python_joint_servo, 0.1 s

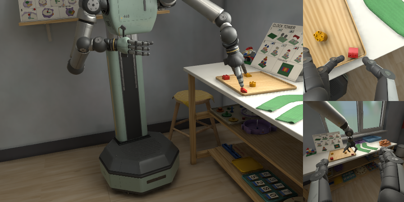R joints -4 21 12 130 -63 -1 136, 490 -96 1020, 54 84 -7, 84 -54 -2, 126, tips 0 -75 145, 23 74 147, 0 74 147, -23 74 147. L joints 102 -20 141 67 31 26 -12, 702 288 823, 16 23 -96, 75 -66 -3, 45, tips 0 32 144, 23 -103 129, 0 -31 146, -23 -102 129. Torso joints 701. Base. Camera 1791 -694 1253, -86 39 -34, 44 90 -7
right.servo_j([-0.064, 0.368, 0.216, 2.269, -1.104, -0.026, 2.382])
right.gripper.move(0.126)
right.move_thumb(0.000, -0.075, 0.145)
right.move_index(0.023, 0.074, 0.147)
right.move_middle(0.000, 0.074, 0.147)
right.move_ring(-0.023, 0.074, 0.147)
left.servo_j([1.783, -0.350, 2.453, 1.177, 0.541, 0.462, -0.214])
left.gripper.move(0.045)
left.move_thumb(0.000, 0.032, 0.144)
left.move_index(0.023, -0.103, 0.129)
left.move_middle(0.000, -0.031, 0.146)
left.move_ring(-0.023, -0.102, 0.129)
torso.move(0.701)
base.move(0.000, 0.000, 0.000)

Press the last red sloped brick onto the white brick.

left.servo_j([1.783, -0.349, 2.452, 1.180, 0.543, 0.460, -0.217])
left.move_thumb(0.000, 0.031, 0.144)
